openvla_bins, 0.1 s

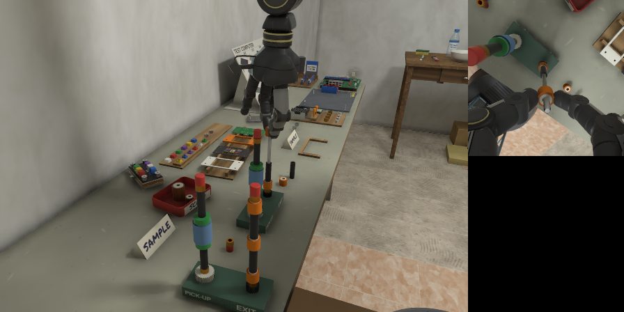R 84 -71 800, -2 88 48, -26 -46 85, 16, tips 0 -21 175, 30 106 171, 0 18 178, -30 95 176. Camera 499, 0 -90 -43

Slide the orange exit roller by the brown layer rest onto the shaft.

128 137 132 128 128 128 1 128 128 128 128 128 128 128 128 128 128 128 128
